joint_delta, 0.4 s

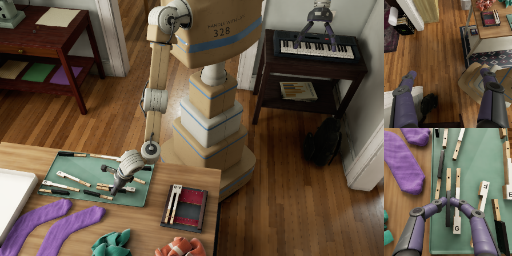R joints 24 25 27 41 57 -70 136, 203 -669 51, -32 -32 -89, -69 72 -1, 2, tips 0 -9 145, 0 10 146. L joints -12 135 22 143 -25 7 -144, 340 235 430, 42 -40 -82, -74 -67 -5, 126, tips 0 75 146, 0 -74 147. Torso joints 538. Base. Camera 892 -795 1149, -52 39 -76, 60 80 0

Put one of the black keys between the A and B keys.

R408487405713598393377498t500525485i500464477 L501500500500500501501500 B500500500
